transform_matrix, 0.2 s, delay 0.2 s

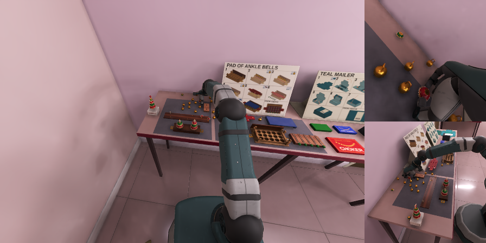R 804 29 -2, 0 0 -100, 100 2 0, 14, tips 17 26 107, 17 67 107, 6 44 66. Base. Camera 21 173 579, 70 0 -72, 0 -100 0
matrix: -0.018 1.000 -0.002 0.804 1.000 0.018 0.001 0.029 0.001 -0.002 -1.000 -0.002; gripper: 0.014; thumb: 0.017 0.026 0.107; index: 0.017 0.067 0.107; middle: 0.006 0.044 0.066
base: 0.000 0.000 0.000

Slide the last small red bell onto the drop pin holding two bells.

matrix: -0.048 0.999 -0.002 0.775 0.999 0.048 0.000 0.046 0.000 -0.002 -1.000 0.058; gripper: 0.000; thumb: 0.017 0.029 0.106; index: 0.018 0.062 0.106; middle: 0.006 0.045 0.063
